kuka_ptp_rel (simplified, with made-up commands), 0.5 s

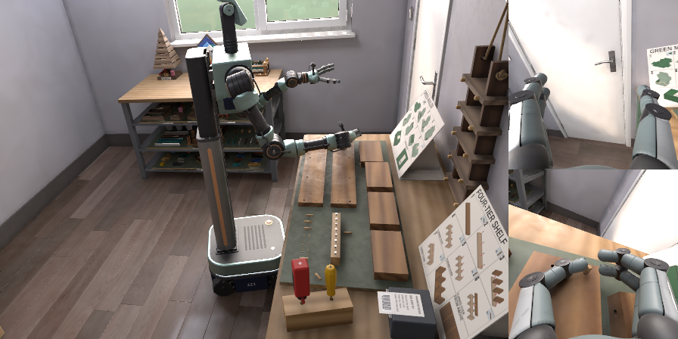R joints 15 0 78 65 -69 -15, 592 -38 858, 38 85 -37, 88 -20 44, 13, tips 0 -16 129, 12 14 130, -12 15 131. L joints -5 14 128 0 -32 91, 588 269 1088, 100 -3 1, -2 -97 -24, 126, tips 0 75 145, 12 -74 147, -12 -74 147. Torso joints 707. Base. Camera 74 -1826 1784, 1 86 -51, 99 -7 -10

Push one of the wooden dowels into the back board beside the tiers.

R: PTP_REL {A1 1.09, A2 -0.34, A3 2.66, A4 -3.85, A5 -3.02, A6 4.91}
R: GRIP(13.3)
